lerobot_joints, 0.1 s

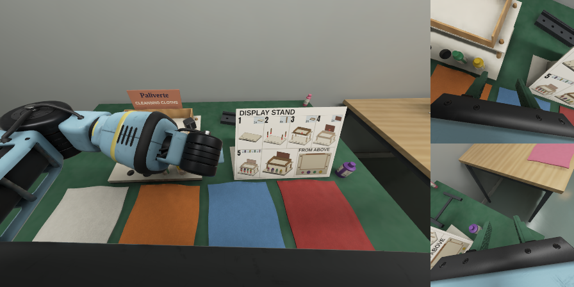R joints 99 113 -84 129 -133 66 -107, 350 -622 1039, 50 -51 -70, -72 -70 0, 48. L joints 107 20 -94 123 52 -102 111, 445 55 989, 57 11 -81, 18 -98 -1, 61. Torso joints 457. Base. Camera 161 3 1372, 67 1 -74, 2 -100 0
{"right_j1.pos": 99.4, "right_j2.pos": 113.3, "right_j3.pos": -84.4, "right_j4.pos": 128.6, "right_j5.pos": -132.6, "right_j6.pos": 65.5, "right_j7.pos": -106.8, "right_grip.pos": 44, "left_j1.pos": 106.6, "left_j2.pos": 19.8, "left_j3.pos": -93.7, "left_j4.pos": 123.1, "left_j5.pos": 51.8, "left_j6.pos": -102.1, "left_j7.pos": 111.1, "left_grip.pos": 55, "t1.pos": 457.4, "forward.pos": 0.0, "left.pos": 0.0, "turn_left.pos": 0.0}

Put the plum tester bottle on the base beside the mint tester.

{"right_j1.pos": 99.4, "right_j2.pos": 113.3, "right_j3.pos": -84.4, "right_j4.pos": 128.6, "right_j5.pos": -132.6, "right_j6.pos": 65.5, "right_j7.pos": -106.8, "right_grip.pos": 44, "left_j1.pos": 106.6, "left_j2.pos": 19.8, "left_j3.pos": -93.7, "left_j4.pos": 123.0, "left_j5.pos": 51.8, "left_j6.pos": -102.1, "left_j7.pos": 111.1, "left_grip.pos": 55, "t1.pos": 457.4, "forward.pos": 2.7, "left.pos": -31.8, "turn_left.pos": -0.8}
